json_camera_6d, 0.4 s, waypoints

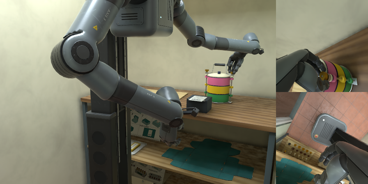R 161 162 935, 46 17 87, -37 93 1, 35, tips 17 21 124, 26 72 125, 6 73 124, -15 73 121. L 598 -129 1496, -29 94 19, 4 21 -98, 24, tips 17 -26 124, 25 -67 125, 6 -66 125, -13 -40 66. Base. Camera 1244, -1 -98 -21
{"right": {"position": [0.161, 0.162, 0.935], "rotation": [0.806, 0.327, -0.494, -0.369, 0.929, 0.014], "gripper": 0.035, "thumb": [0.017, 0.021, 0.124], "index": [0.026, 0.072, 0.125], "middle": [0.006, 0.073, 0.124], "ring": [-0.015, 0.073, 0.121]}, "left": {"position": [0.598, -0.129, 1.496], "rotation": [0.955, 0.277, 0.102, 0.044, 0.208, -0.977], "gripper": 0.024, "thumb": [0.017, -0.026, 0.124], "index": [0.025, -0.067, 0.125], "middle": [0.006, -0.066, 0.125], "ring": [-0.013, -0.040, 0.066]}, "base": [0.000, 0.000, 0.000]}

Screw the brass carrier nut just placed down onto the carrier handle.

{"right": {"position": [0.161, 0.162, 0.935], "rotation": [0.806, 0.327, -0.494, -0.368, 0.930, 0.014], "gripper": 0.035, "thumb": [0.017, 0.021, 0.124], "index": [0.026, 0.072, 0.125], "middle": [0.006, 0.073, 0.124], "ring": [-0.015, 0.073, 0.121]}, "left": {"position": [0.599, -0.128, 1.496], "rotation": [0.951, 0.308, -0.033, -0.104, 0.216, -0.971], "gripper": 0.004, "thumb": [0.018, -0.038, 0.121], "index": [0.025, -0.060, 0.123], "middle": [0.006, -0.060, 0.123], "ring": [-0.013, -0.040, 0.064]}, "base": [0.000, 0.000, 0.000]}
